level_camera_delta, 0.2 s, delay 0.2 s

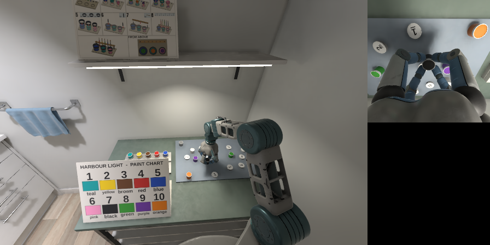R 151 685 536, 0 100 0, -75 0 66, 27, tips 0 -23 157, 23 0 157, 0 23 157, -23 0 157. Base. Camera 1565, 0 59 81, 100 0 0

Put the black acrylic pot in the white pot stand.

R399502497500500500485t500507497i489500495m500490496r512500495 B500500500
